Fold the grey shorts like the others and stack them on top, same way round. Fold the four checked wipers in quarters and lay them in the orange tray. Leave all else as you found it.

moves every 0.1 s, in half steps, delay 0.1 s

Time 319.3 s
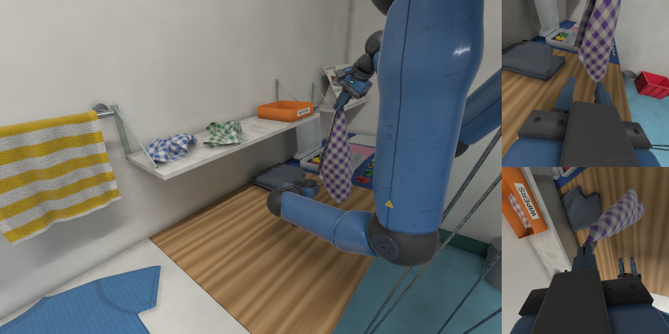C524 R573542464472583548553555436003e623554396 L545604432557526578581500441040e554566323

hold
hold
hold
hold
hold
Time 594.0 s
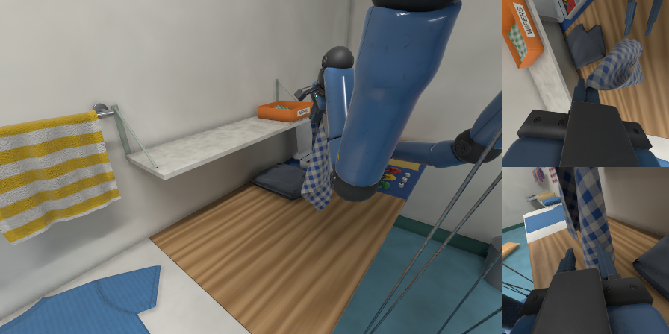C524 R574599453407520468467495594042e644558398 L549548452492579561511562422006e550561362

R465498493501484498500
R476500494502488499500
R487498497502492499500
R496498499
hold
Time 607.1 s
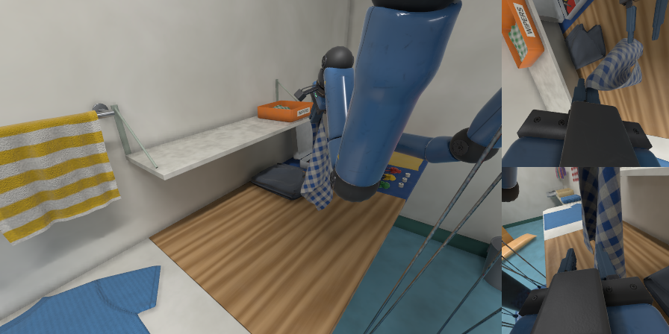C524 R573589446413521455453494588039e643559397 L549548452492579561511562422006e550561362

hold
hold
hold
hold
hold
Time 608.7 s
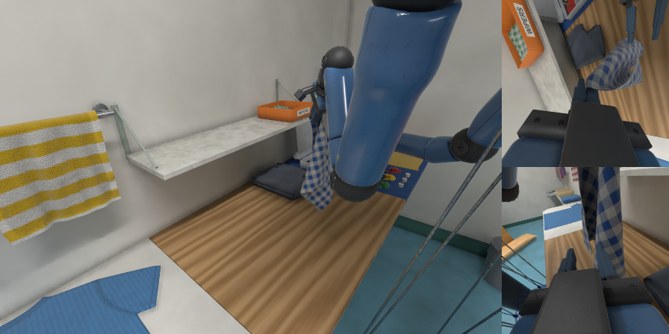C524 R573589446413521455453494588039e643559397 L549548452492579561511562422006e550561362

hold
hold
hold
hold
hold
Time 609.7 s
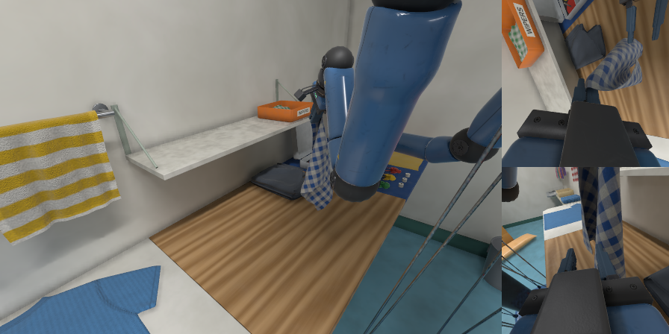C524 R573589446413521455453494588039e643559397 L549548452492579561511562422006e550561362

hold
hold
hold
hold
hold
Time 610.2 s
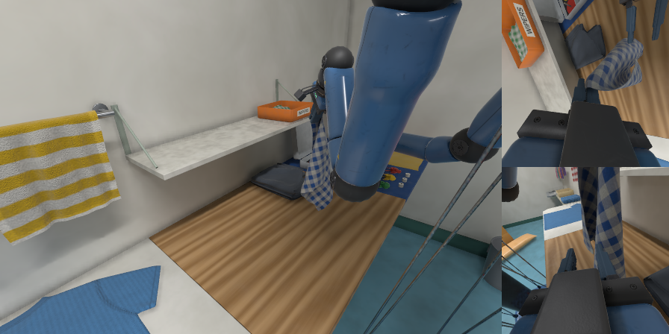C524 R573589446413521455453494588039e643559397 L549548452492579561511562422006e550561362

hold
hold
hold
hold
hold
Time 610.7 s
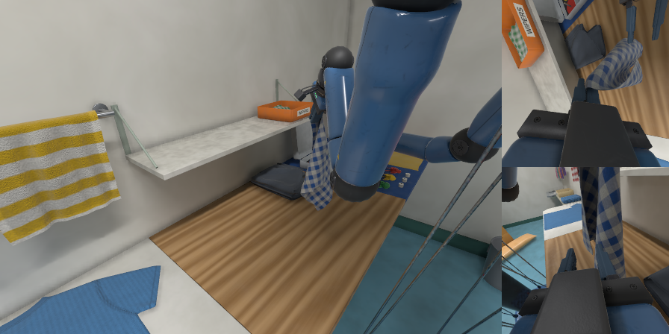C524 R573589446413521455453494588039e643559397 L549548452492579561511562422006e550561362

hold
hold
hold
hold
hold
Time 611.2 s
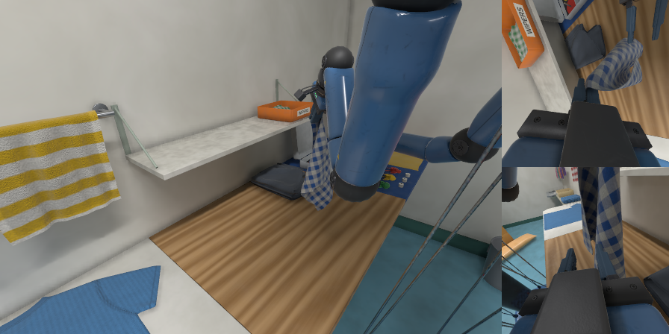C524 R573589446413521455453494588039e643559397 L549548452492579561511562422006e550561362

R499498496500502500500
R498496494498504501497
R498494492498510501500
R495492489496516501500
R490490484494520502500
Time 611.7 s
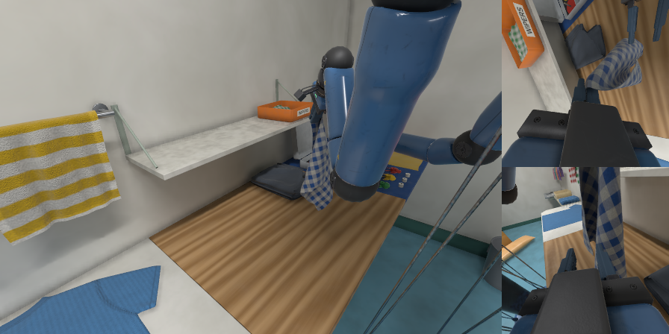C524 R572588445412521458456494590039e644560394 L549548452492579561511562422006e550561362

R485488483494524502500
R483490484494526502500
R480494487494522502500
R475496490496512501492
R472498495
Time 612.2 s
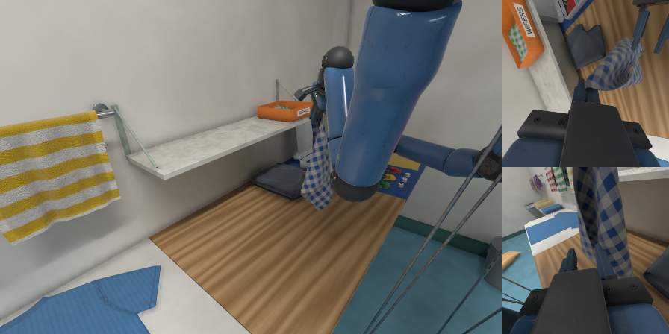C524 R568586441404518477476499597036e647565378 L549548451492579561511562422006e550561362

R470502496
R472502495
R479502491
R485500492
R490500492
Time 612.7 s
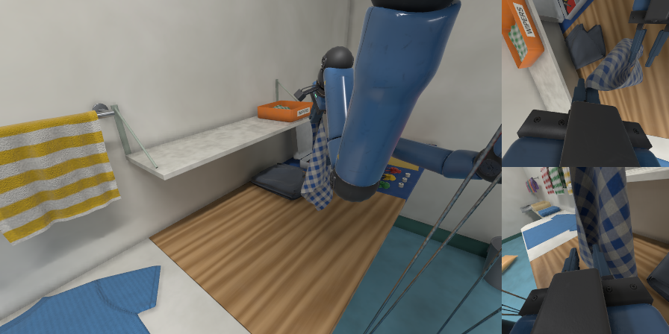C524 R561586439404518478478500597028e646565378 L549548452492579561511562422006e550561362

R495500495
R497502497
hold
R500500500
hold
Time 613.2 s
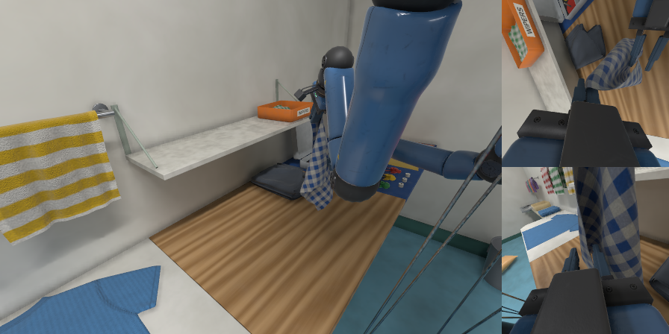C524 R559586438404518478478500598028e645565377 L549548452492579561511562422006e550561362

hold
hold
hold
hold
hold
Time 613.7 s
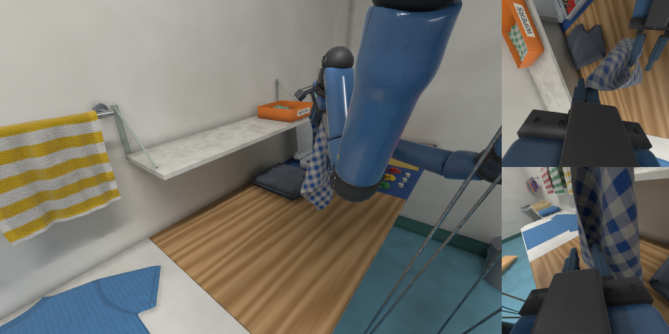C524 R559586438404518478478500597028e645565377 L549548451492579561511562422006e550561362

hold
hold
hold
hold
hold
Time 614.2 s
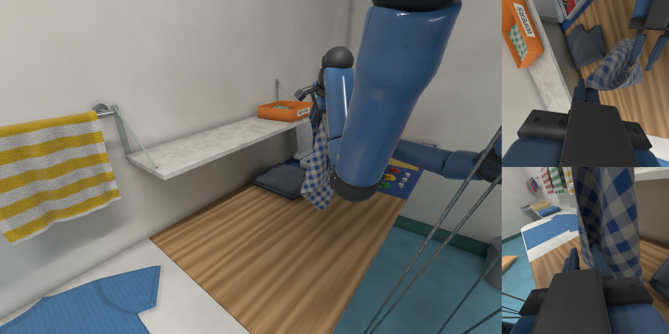C524 R559586438404518478478500597028e645565378 L549548452492579561511562422006e550561362

hold
hold
hold
hold
hold
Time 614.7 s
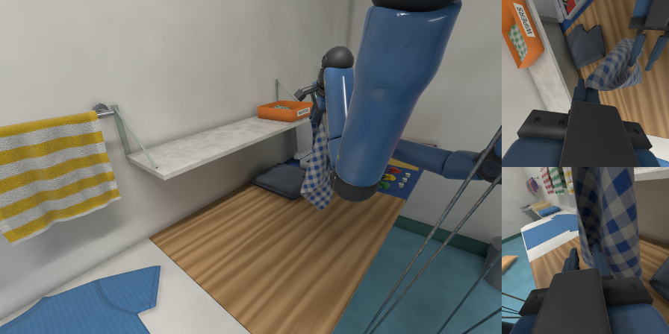C524 R559586438404518478478500597028e645565377 L549548452492579561511562422006e550561362

hold
hold
hold
hold
hold
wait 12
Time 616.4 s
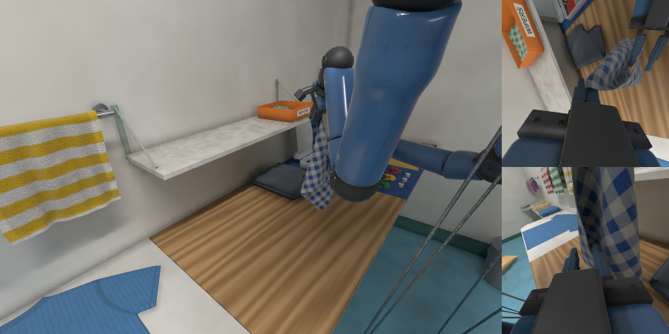C524 R559586438404518478478500597028e645565377 L549548452492579561511562422006e550561362

hold
hold
hold
hold
hold
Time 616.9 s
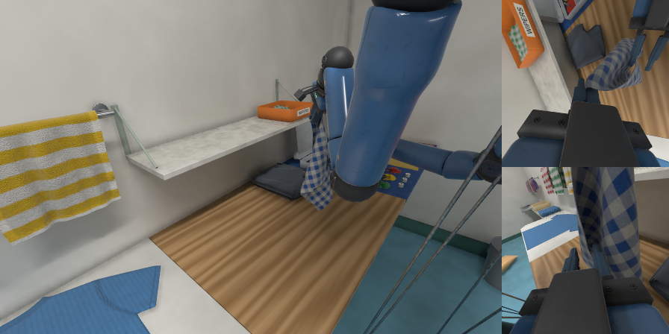C524 R559586438404518478478500597028e645565377 L549548452492579561511562422006e550561362

hold
hold
hold
hold
hold
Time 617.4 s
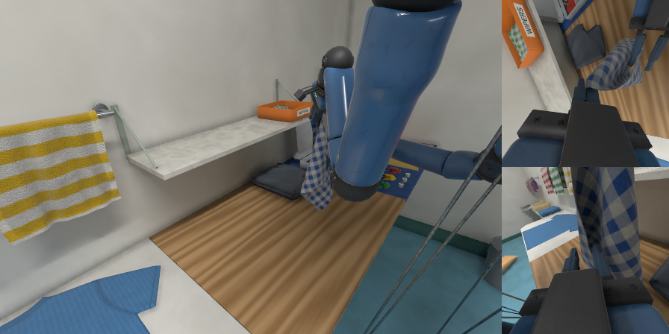C524 R559586438404518478478500597028e645565377 L549548452492579561511562422006e550561362

hold
hold
hold
hold
hold
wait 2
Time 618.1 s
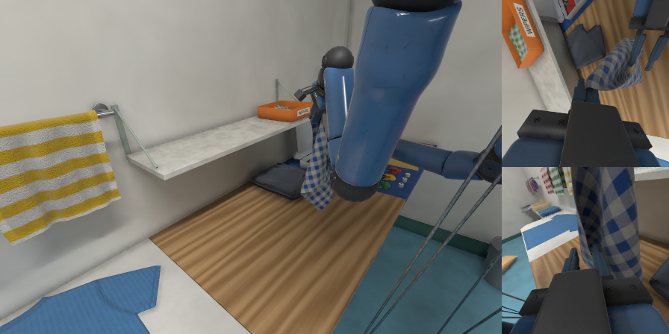C524 R559586438404518478478500597028e645565377 L549548452492579561511562422006e550561362

hold
hold
hold
hold
hold
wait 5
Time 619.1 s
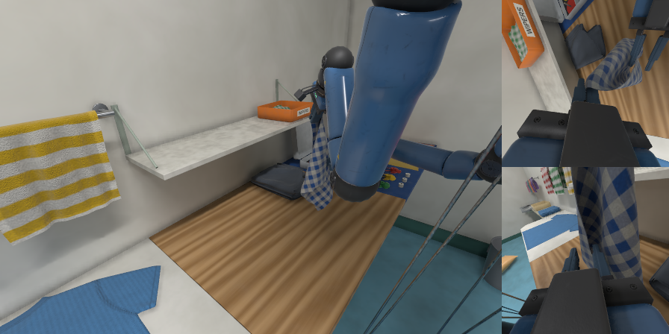C524 R559586438404518478478500597028e645565377 L549548452492579561511562422006e550561362

R498500499
R498502499
R495504497
R491508496
R491514496
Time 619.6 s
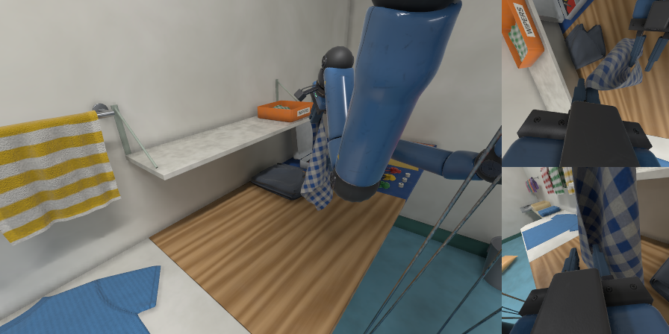C524 R558587438404518478478500597028e645565378 L549548452492579561511562422006e550561362

R493520498
R498522499
R501524502
R501524504
R501524502
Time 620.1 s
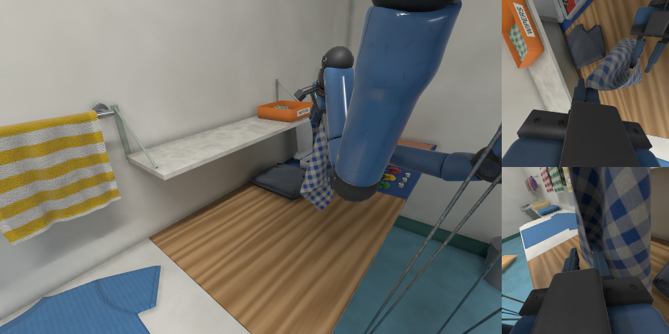C524 R557592437404518478478500597028e645564379 L549548452492579561511562422006e550561362

R502524501
R503522503
R501518504
R501516502
R500510500
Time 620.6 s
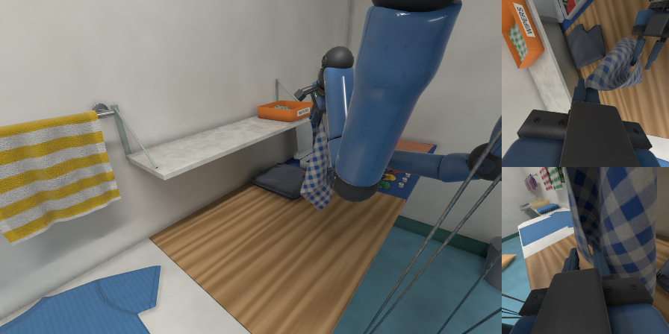C524 R557599438404518478478500597028e644564381 L549548452492579561511562422006e550561362

R500504500
R500502500
hold
hold
hold
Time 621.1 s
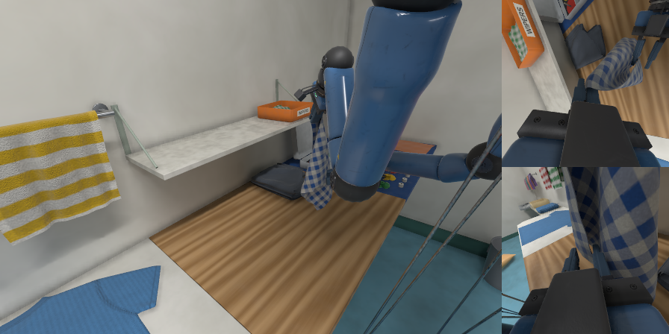C524 R557600438404518478478500597028e643564382 L549548452492579561511562422006e550561362

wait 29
R497500497
R495500495
R495500495
R497500497
hold
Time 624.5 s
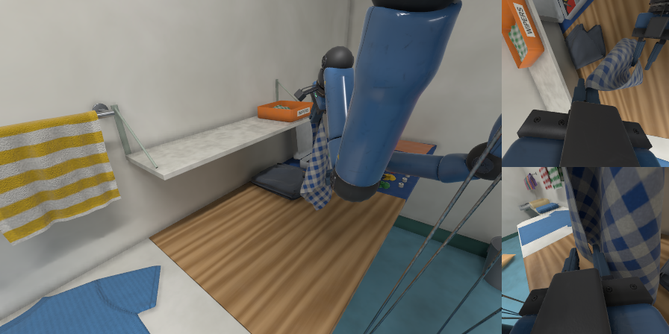C524 R556600438404518478478500597028e643564381 L549548452492579561511562422006e550561362

R499500498500500500490
hold
hold
hold
hold
hold
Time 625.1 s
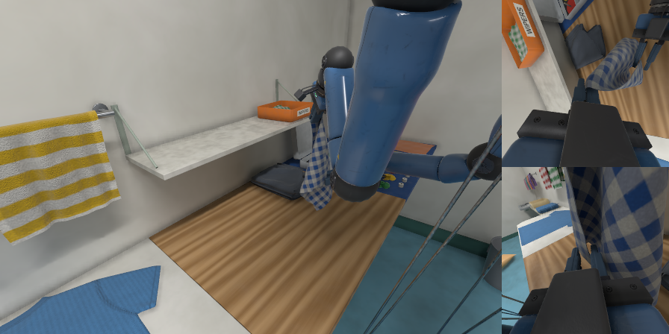C524 R556601437404518478478500598018e643564381 L549548452492579561511562422006e550561362

R500498500500500500491
hold
R500500500500500500497
hold
hold
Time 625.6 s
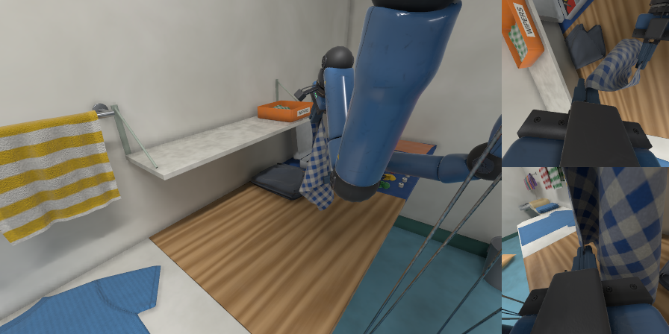C524 R556600437404518478478500598002e643564381 L549548452492579561511562422006e550561362

hold
hold
hold
hold
hold
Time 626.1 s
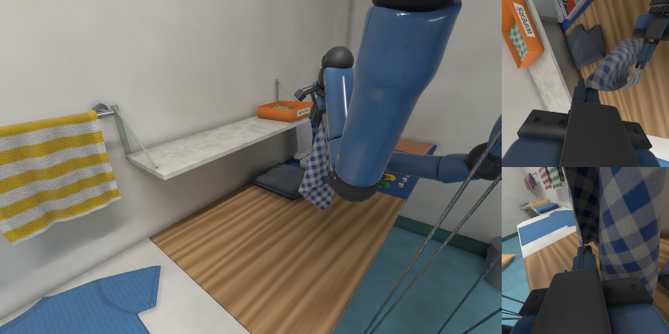C524 R556601437404518478478500598002e643564381 L549548452492579561511562422006e550561362

hold
hold
hold
hold
hold
hold
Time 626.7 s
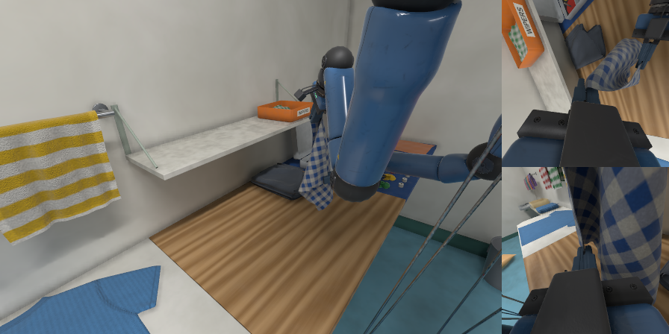C524 R556601437404518478478500598002e643564381 L549548452492579561511562422006e550561362

hold
hold
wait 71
R504498501
R511496503501502496500 L498500499498502501500
R519492507504504491500 L492502500
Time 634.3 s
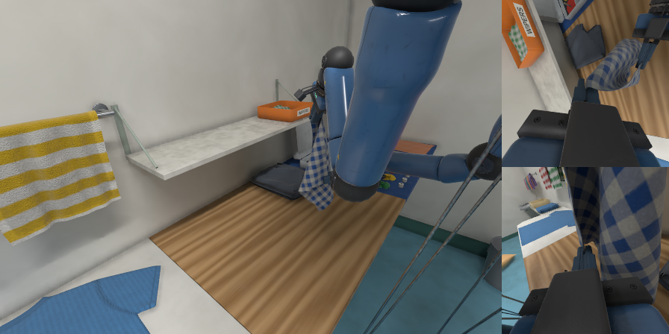C524 R556600437404518478478500598002e643564381 L549548452492579561511562422006e550561362

R527488509507506486500 L489502499496500501500
R536486511507506481500 L485504498496502499500
R543482513509508479500 L481506499496502499500
R546480517512510476500 L481508499494502500500
R546478517512508474500 L482508501494502500500
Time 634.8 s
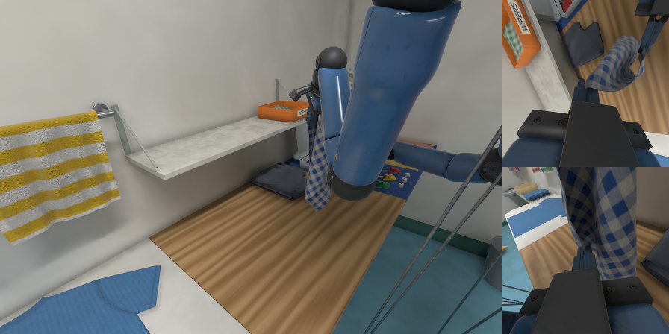C524 R565597441407533485483497599002e647565375 L546549451493581558510559420006e549561363

R542476518510508475500 L480510501494502500500
R538478517510510475500 L480512501494502500500
R533476516512510476500 L480510501496502499500
R529474515512508476500 L479510499496502499500
R523474517510508475500 L481512499494502500500
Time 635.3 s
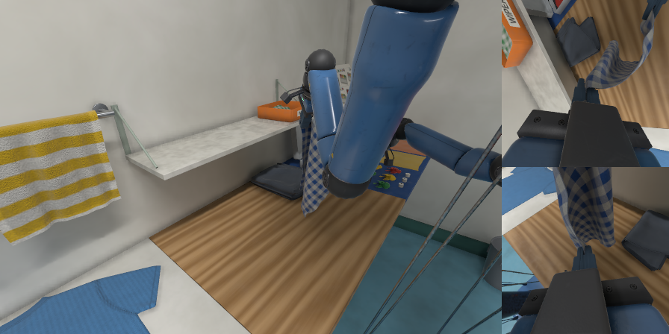C524 R577591445417556499491489599002e649566370 L540552452495584554508554416006e546560365

R519474518510510475500 L482512501494502500500
R519472518512510474500 L480512503494504500500
R517472518512508474500 L480514503494504500500
R515470519512508474500 L480516503494502500500
R517470518510508475500 L482518503494502500500
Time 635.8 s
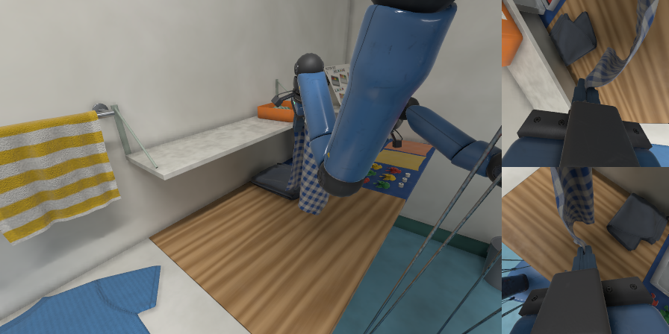C524 R583583450434574512495480598002e648566372 L534556452497587549506549413006e544560366

R517470516510508475500 L482518503496502499500
R514466515512510474500 L480518503496502499500
R514466513512510474500 L480518503494502500500
R513466511512508476500 L480518503494502500500
R513468511510508477500 L482520503494502500500
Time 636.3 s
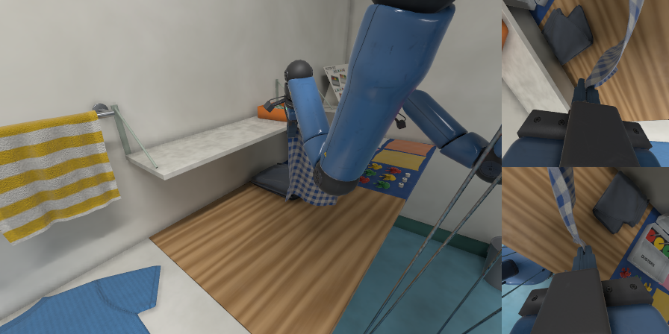C524 R587574455456586526498470595002e644564378 L529561453498590544505544410006e542559367

R511468510510508477500 L483520505496502499500
R508472506509508479500 L485516504496502501500
R505478505506506484500 L488512503496502501500
R503484503503504489500 L494508502
R502490501502502493500 L496506499
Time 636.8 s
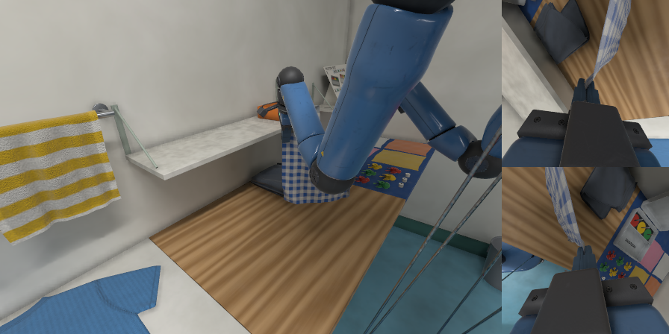C524 R590566457476590536498462592002e638563383 L525566454499592540503540408006e540559368

hold
hold
L502498499
hold
hold
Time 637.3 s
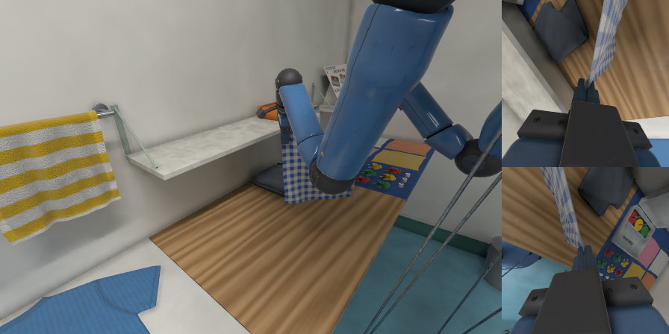C524 R590565457479590538497461592002e637562384 L524567454499592539503539408006e540559367

hold
hold
hold
hold
hold
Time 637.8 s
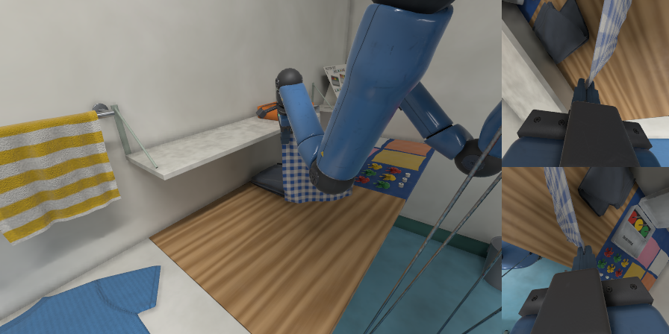C524 R590565457479590538497461592002e637562384 L524567454499592539503539408006e540559368

R500504500 L500504500
R500516500e500518500 L500516500e499516502
R499532498e500536500 L500534500e499534502
R500544500e501544498 L500544500e500542500
R500546500e503542495 L500546500e499542498
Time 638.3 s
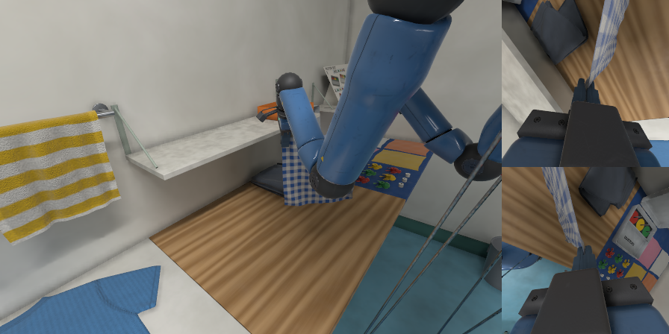C524 R590569457479590538497461592002e637566384 L524572454499592539503539408006e540563367

R500544500e501542498 L500544500e499540498
R500534500e499540502 L500532500e499538504
R502516499e497526505 L499516498e498526507
hold
hold
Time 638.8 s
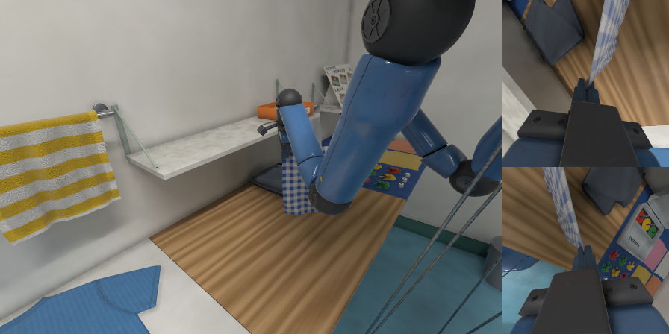C524 R590579457479590537497461592002e637577384 L524582454499592539503539408006e540573368

R499500498
hold
hold
hold
R499502498 L499504498
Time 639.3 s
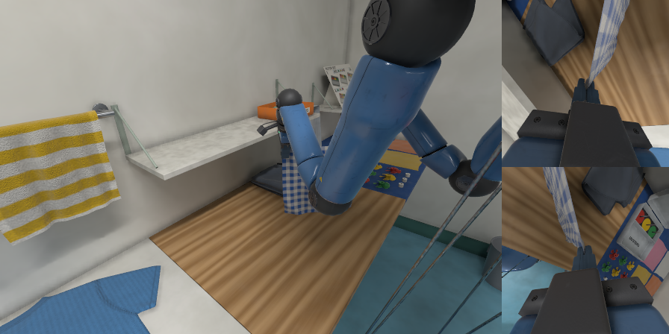C524 R590579457479590538497461592002e637577384 L524581454499592539503539408006e540573367

R500508494 L500508494498500499500
R500514485498500499500 L500514485496500499500
R501520479496500499500 L500520477496500499500
R500528471496500499500 L500528471495500497500
R501534465496500499500 L501534465493500498500
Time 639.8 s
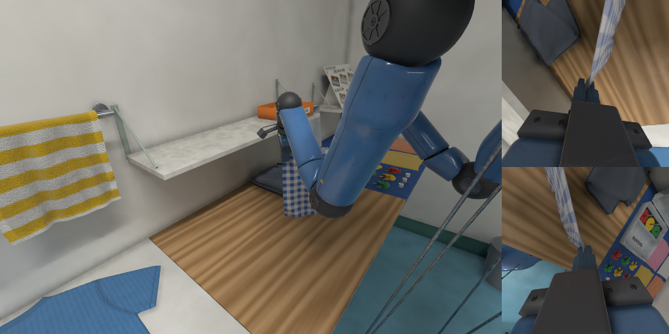C524 R590583455479591536497463593002e638577381 L524585452500593537503537407006e540574365

R502536460493500498500 L501534458493502498500
R501534456493500498500 L503534456493502498500
R503534456493500498500 L503534456493500498500
R503536456493500498500 L501536456491500498500
R503538458493500498500 L501538458491500498500
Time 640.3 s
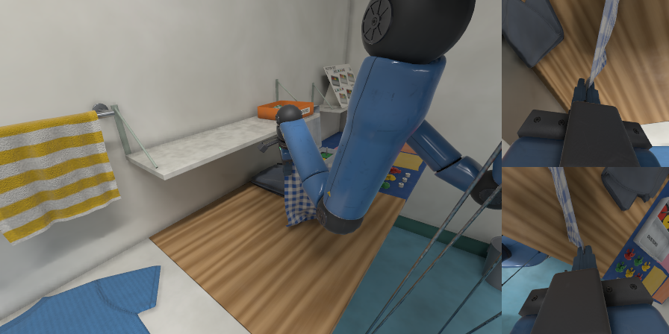C524 R590592444481593531497468595002e643580372 L525594440502595531503531405006e542578355

R502538460494500500500 L501538458494500500500
R502538460492500500500 L502538460494500500500
R502540460491500498500 L502540460491500498500
R502540460493500498500 L502540460491500498500
R502540460493500498500 L502540460493500498500
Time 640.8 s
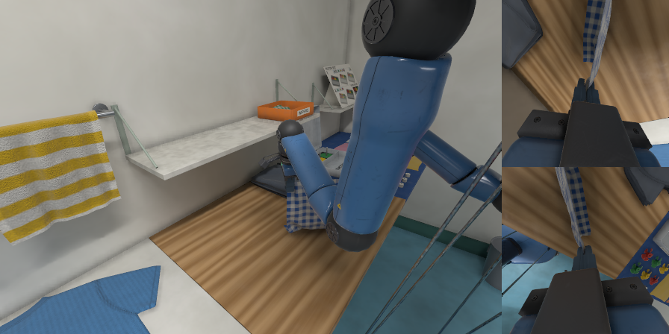C524 R591603432482595524496475597002e650581364 L525605429504597524504524403006e544580345

R502538460493500498500 L501538458493500498500
R503536458493500498500 L503534456493500498500
R503534456493500498500 L503532456493500498500
R501534456494500500500 L501534458493500498500
R502536460494500500500 L502536460493500498500
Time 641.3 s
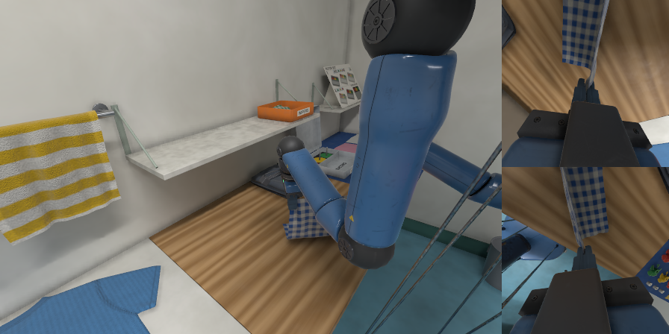C524 R591614421485597518496481598002e656580358 L526616417506598518504517402006e548581334

R501536466493500498500 L501536465492500500500
R501534475493500498500 L500534477494500500500
R500528485494500500500 L501530487495500497500
R500520494 L500520494496500499500
R499512498 L499512496
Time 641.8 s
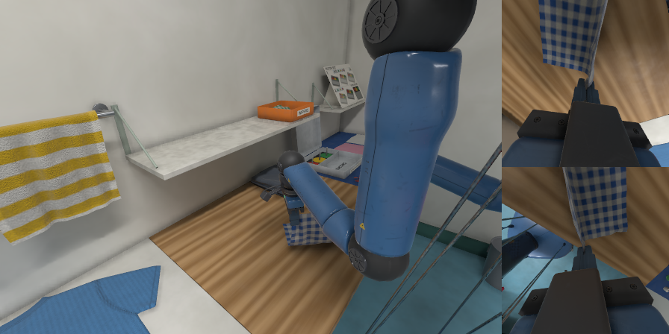C524 R592623412486598513496487599002e660580355 L526625409508599512504511401006e550581329

R500506500498500501500
L500500500
hold
L500500500
hold
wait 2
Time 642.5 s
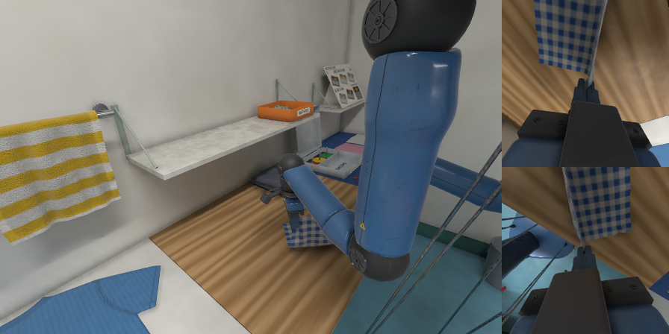C524 R592625412486598511496488599002e660580355 L526627409507599511504510401006e550581329

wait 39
R501500504 L501500504
R500502508498500499500 L501502510498500499500
R500506516496500499500 L501504518496500499500
R501510527494500500500 L501506527494500500500
R501514535489500499500 L501512535492500500500
R502520539487502499500 L501518541489500499500
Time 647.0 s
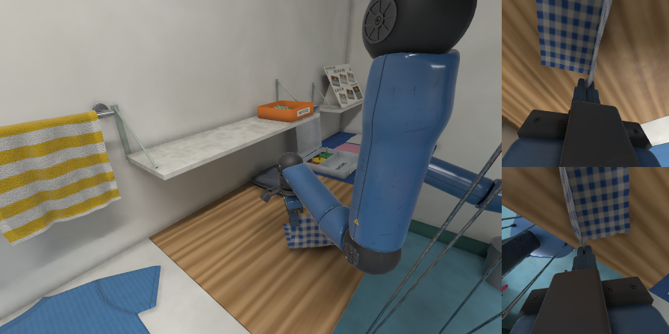C524 R592627416486599508496491600002e657580357 L526628413508599508504507400006e548581334

R500526539489502499500 L499526542489500499500
R500532537489500499500 L500530539490500501500
R499534535490500501500 L499534535490500501500
R499536534492500500500 L499536534492500500500
R499536534492500500500 L501536533492500500500
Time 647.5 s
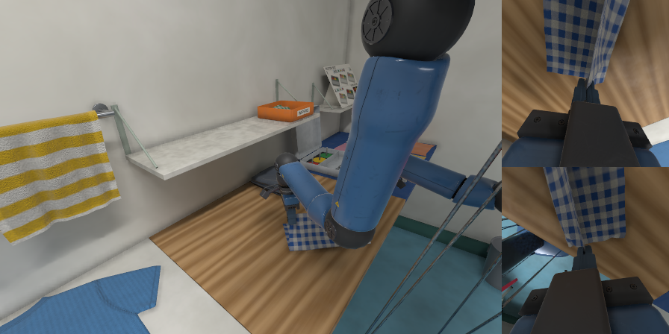C524 R592635426487599497496503600002e649580366 L526636424508600497504497400006e544579349

R499536535492500500500 L501534533492500500500
R500534537494500500500 L499532534494500500500
R500532537496500499500 L497530534496500499500
R500532537496500499500 L499528534496500499500
R499530535496500499500 L500526531496500499500
